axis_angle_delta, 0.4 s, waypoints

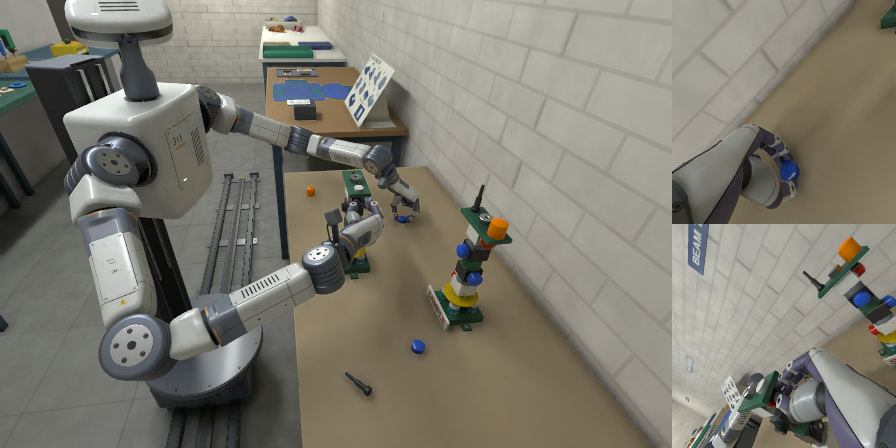R 565 -82 239, -25 97 1, 97 25 -1, 0, tips 16 42 122, 23 56 125, 6 55 124, -10 40 64, -21 39 58. L 711 206 15, 0 0 -100, -100 0 0, 23, tips 15 -26 124, 24 -64 126, 6 -64 125, -10 -40 64, -21 -39 58. Base. Camera 576 -763 669, -8 81 -59, 99 11 3

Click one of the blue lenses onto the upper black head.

right position: -0.7 1.8 0.1; rotation: 0.00 0.00 1.00 0.5; thumb: 0.0 0.2 0.0; index: -0.1 -0.2 0.0; middle: 0.0 -0.1 0.0; ring: 0.0 0.0 -0.1; little: 0.0 0.0 -0.1
left position: 0.0 0.0 -0.1; rotation: 0.51 -0.80 0.30 0.1; gripper: 0.7; thumb: 0.2 -2.2 -0.7; index: -0.2 1.2 -0.4; middle: -0.1 1.1 -0.5; ring: 0.0 0.0 -0.4; little: 0.1 -0.1 -0.4
base: 0.0 0.0 0.0
